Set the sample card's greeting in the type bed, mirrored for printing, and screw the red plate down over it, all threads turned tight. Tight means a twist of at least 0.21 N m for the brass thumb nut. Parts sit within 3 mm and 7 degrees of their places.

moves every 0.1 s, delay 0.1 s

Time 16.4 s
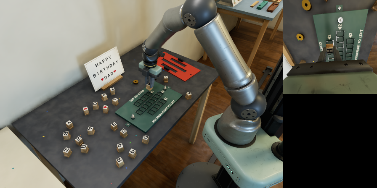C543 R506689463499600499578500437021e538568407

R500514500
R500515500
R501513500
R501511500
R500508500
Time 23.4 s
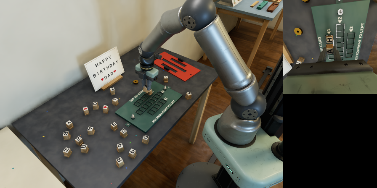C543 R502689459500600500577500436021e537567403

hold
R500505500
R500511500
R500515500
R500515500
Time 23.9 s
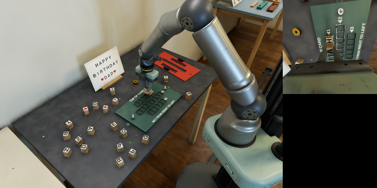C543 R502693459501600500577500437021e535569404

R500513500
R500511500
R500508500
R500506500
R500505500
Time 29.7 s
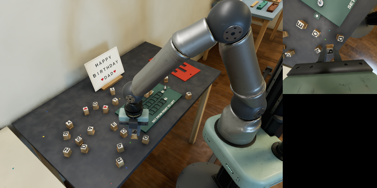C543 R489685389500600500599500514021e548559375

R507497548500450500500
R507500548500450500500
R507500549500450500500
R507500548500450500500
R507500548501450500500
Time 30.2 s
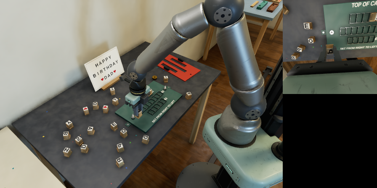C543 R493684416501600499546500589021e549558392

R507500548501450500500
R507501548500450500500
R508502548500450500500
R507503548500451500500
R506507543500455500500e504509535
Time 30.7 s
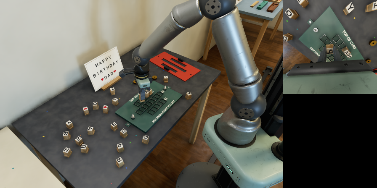C543 R496685442501600500455500589021e550561409

R505511536500462500500
R504509523500476501500
R502505511500488501500
R501502504501495500500
hold
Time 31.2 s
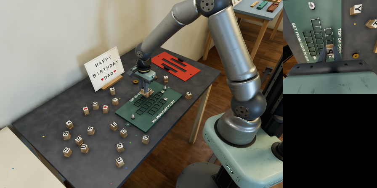C543 R498688454500600500423500564021e551564420

R500500499500500500500
hold
R500501500
R499505499
R499510499500499500500
R499514499
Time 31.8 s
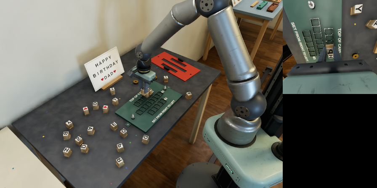C543 R498690453500600500423500563021e550565420

R499516499
R500514500
R500511500
R500508500
R500506500
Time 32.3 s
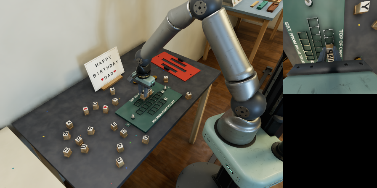C543 R498697453500600500422500563021e546569423

R500504500
R500503500
hold
hold
R500501500500500500513
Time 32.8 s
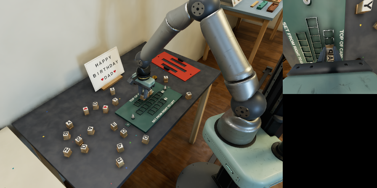C543 R498699453500600500422500563021e546569423

hold
hold
hold
R500496499
R500490499500501500500
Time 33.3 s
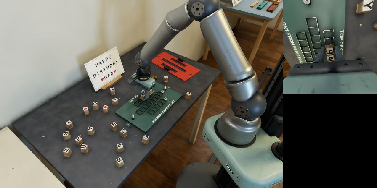C543 R498698453500600500422500563034e546569423

R497480493500506500500
R493470482500514500500
R489472466500526500500
R484484450500538500500
R480494440499545499500
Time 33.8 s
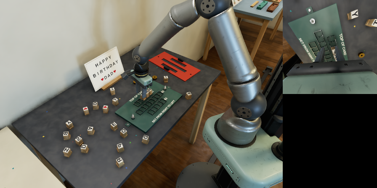C543 R493687439500600500452500588034e548562409

R478498437499549499500
R478500436500550500500
R478500435500551500500
R478502435500551500500
R478505435500550500500
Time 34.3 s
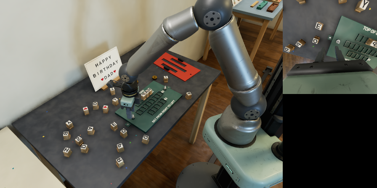C543 R481686403500600500543500590034e541562387

R479511438500547500500
R482518446500542500500
R486519460499532500500
R492513476499519501500
R497507490500509501500
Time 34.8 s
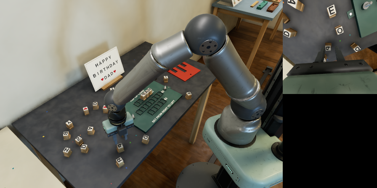C543 R473694378500600500590500543034e534569369

hold
hold
hold
R500500500
R500503500
R500507501
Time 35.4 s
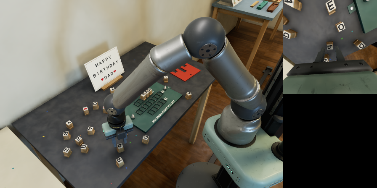C543 R472695377500600500591500541034e533570368

R500511501
R500513500
R500513500
R500509500
R500506500
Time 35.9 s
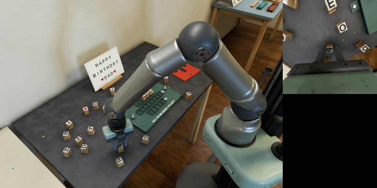C543 R472701377500600500591500541034e530573368

hold
R500502500
R500501500500500500466
hold
hold
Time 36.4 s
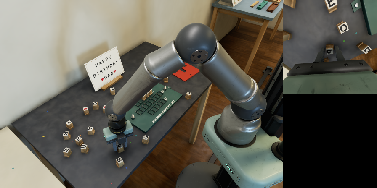C543 R472702377500600500591500541034e529573368

hold
hold
hold
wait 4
R501495503500501500500
R503488508500504500500
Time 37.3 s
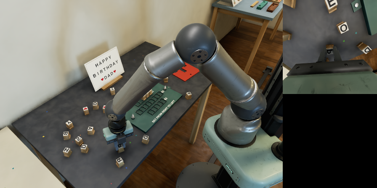C543 R473702377500600500591500541021e530573368

R507475521500509500500
R511465534500515500500
R514465546500521500500
R516472554500524499500
R517484558500525499500
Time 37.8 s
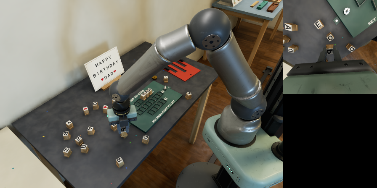C543 R478687395500600500599500515021e540564376

R518494558500526500500
R518500558500526500500
R518501558500526500500
R518503558500526500500
R517505556501525500500
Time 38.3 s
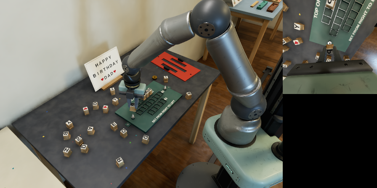C543 R488684427500600499594500466021e538564387

R515508550501521499500
R512510540500517499500
R508508525500511500500
R504504512501505500500
R501501504501502500500
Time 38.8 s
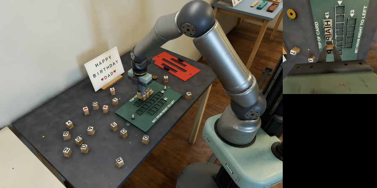C543 R494688448500600499578499438021e533569395

hold
hold
hold
hold
R500506500
R500511500
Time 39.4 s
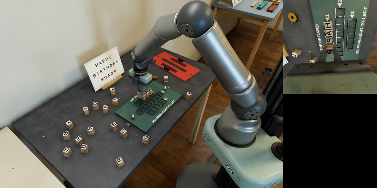C543 R494690449500600500577500437021e533569395

R500514500
R501515500
R500514500
R500511500
R500508499
